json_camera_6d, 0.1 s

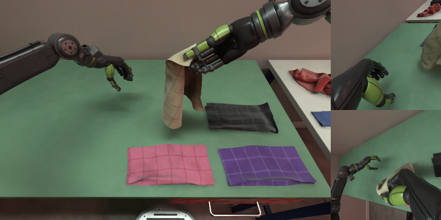R 53 -125 365, -90 44 -1, -7 -14 99, 0, tips 15 41 125, 21 52 126, 4 49 127, -13 47 122, -28 49 109. L -159 -105 614, 27 71 65, -52 67 -52, 50, tips 15 -14 125, 21 -79 125, 4 -79 125, -13 -80 122, -28 -82 110. Base. Head 0 52. Camera 1402, 0 -62 -79
{"right": {"position": [0.053, -0.125, 0.365], "rotation": [-0.433, -0.887, -0.158, -0.074, -0.139, 0.987], "gripper": 0.000, "thumb": [0.015, 0.041, 0.125], "index": [0.021, 0.052, 0.126], "middle": [0.004, 0.049, 0.127], "ring": [-0.013, 0.047, 0.122], "little": [-0.028, 0.049, 0.109]}, "left": {"position": [-0.159, -0.105, 0.614], "rotation": [0.808, 0.198, -0.555, -0.524, 0.674, -0.522], "gripper": 0.050, "thumb": [0.015, -0.014, 0.125], "index": [0.021, -0.079, 0.125], "middle": [0.004, -0.079, 0.125], "ring": [-0.013, -0.080, 0.122], "little": [-0.028, -0.082, 0.110]}, "base": [0.000, 0.000, 0.000], "head": [0.004, 0.900]}

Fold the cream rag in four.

{"right": {"position": [0.054, -0.132, 0.362], "rotation": [-0.424, -0.892, -0.156, -0.074, -0.138, 0.988], "gripper": 0.000, "thumb": [0.017, 0.062, 0.117], "index": [0.020, 0.040, 0.121], "middle": [0.005, 0.042, 0.123], "ring": [-0.013, 0.048, 0.122], "little": [-0.028, 0.050, 0.109]}, "left": {"position": [-0.183, -0.103, 0.607], "rotation": [0.805, 0.075, -0.588, -0.462, 0.702, -0.542], "gripper": 0.050, "thumb": [0.015, -0.013, 0.124], "index": [0.021, -0.079, 0.126], "middle": [0.004, -0.079, 0.126], "ring": [-0.013, -0.080, 0.121], "little": [-0.028, -0.082, 0.110]}, "base": [0.000, 0.000, 0.000], "head": [0.003, 0.900]}
